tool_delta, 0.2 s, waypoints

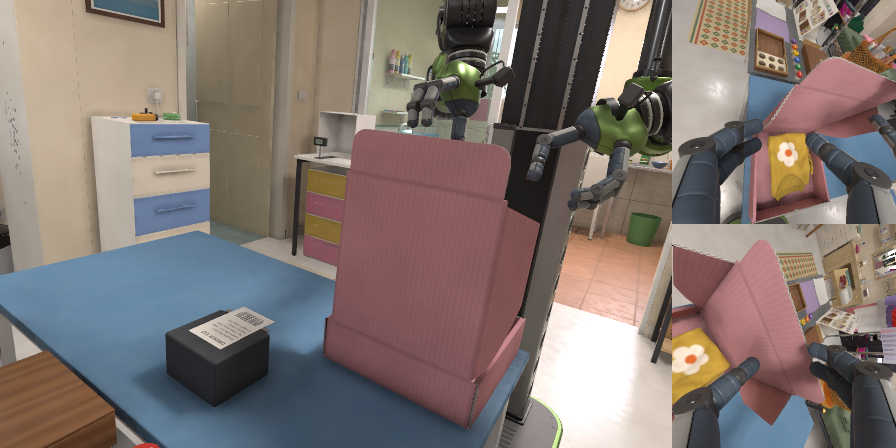R 144 41 637, -44 64 -63, -58 -74 -34, 53, tips 0 -35 145, 12 34 146, -12 35 146. L 311 85 575, -67 66 -32, -66 -35 66, 46, tips 0 32 145, 12 -31 146, -12 -31 146. Base. Camera 1188, 2 28 96, 100 -8 0

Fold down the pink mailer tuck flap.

R512511513504498470501t500500500i500500500m500500500 L512504502486494495499t500500500i500500500m500500500 B500500500
